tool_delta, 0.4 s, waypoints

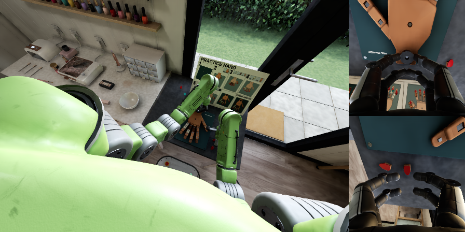R 278 727 190, 11 99 -12, 27 8 96, 25, tips 18 -21 130, 18 20 130, -18 20 131, -18 -20 130. L 174 708 413, 0 100 0, -95 0 31, 22, tips 19 19 147, 18 -19 147, -18 -6 142, -18 6 142. Base. Camera 760, 0 90 44, 100 0 0

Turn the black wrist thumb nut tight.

R500500500500500500499t500499500i500501500m500500500r500500500 L508485500500500612485t500493498i500509497m500494502r500506502 B500500500
